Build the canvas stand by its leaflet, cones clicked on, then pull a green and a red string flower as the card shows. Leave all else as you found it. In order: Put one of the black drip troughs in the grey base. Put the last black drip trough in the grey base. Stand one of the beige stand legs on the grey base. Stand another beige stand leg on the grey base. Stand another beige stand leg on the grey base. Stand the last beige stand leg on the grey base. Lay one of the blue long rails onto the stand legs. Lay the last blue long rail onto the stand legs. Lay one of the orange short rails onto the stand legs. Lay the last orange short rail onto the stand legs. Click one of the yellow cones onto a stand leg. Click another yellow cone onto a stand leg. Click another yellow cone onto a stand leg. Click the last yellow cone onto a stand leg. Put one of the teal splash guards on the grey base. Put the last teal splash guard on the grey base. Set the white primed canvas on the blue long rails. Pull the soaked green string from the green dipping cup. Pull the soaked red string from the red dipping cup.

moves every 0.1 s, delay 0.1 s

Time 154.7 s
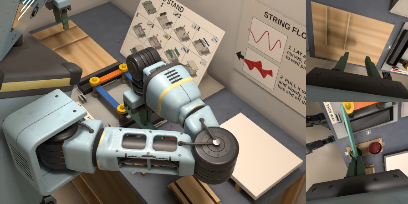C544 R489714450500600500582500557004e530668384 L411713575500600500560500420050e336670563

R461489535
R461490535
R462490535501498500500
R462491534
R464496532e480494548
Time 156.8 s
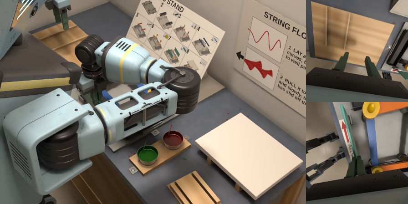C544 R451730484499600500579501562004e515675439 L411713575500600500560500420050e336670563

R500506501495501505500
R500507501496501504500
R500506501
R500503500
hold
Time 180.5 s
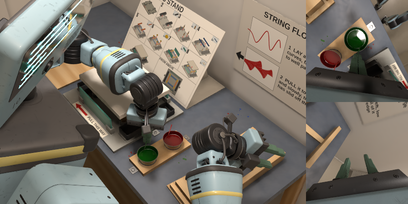C544 R579713414586550513549413508042e527711334 L492741453499600500403499523000e435685504

L500499500
L500494498
L499488495
L499484493
L499481493
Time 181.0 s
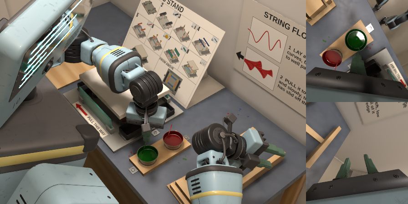C544 R579713414586550513549413508042e527711334 L492736451499600500403499523000e436683504

L498476493
L498470492e505482499
L499464492
L499459493
L499456494
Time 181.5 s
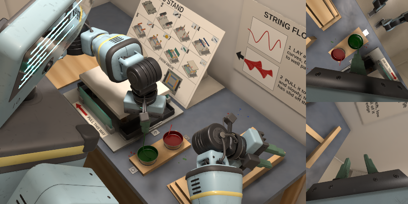C544 R579713414586550513549413508042e527711334 L491721447499600500403499523000e439676503

L499454495e504467497
L499453496e501460498
L499451497e499455496
L499450498e497456495
L499449500e493456494
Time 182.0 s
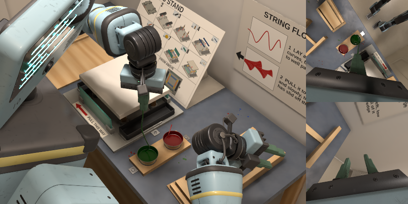C544 R579713414586550513549413508042e527712334 L491695445499600500403499523000e440657501

L498452504e489460496
L496456508500498500500e486463497
L495462510500495500500e485468498
L495469511500492500500e487477499
L494474515500490500500e487485503
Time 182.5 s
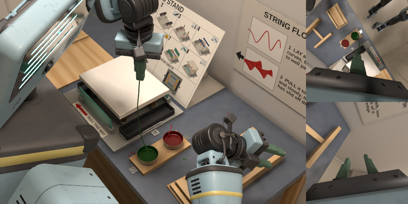C544 R579713414586550513549413508042e527712334 L489670448499600500402499518000e434635499

L492478519500489500500e486490506
L490484522500487500500e483492509
L489491523500485500500
L488494524500484500500
L488498526500483501500
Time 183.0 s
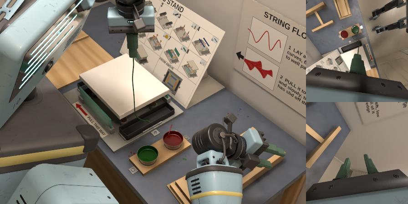C544 R579713414586550513549413508042e527711334 L484661460499600500400499493000e426630502

L488499528500482501500
L488500528500482500500
L487501527501483500500e478500512
L487501527501484500500e479499510
L489500524500486500500
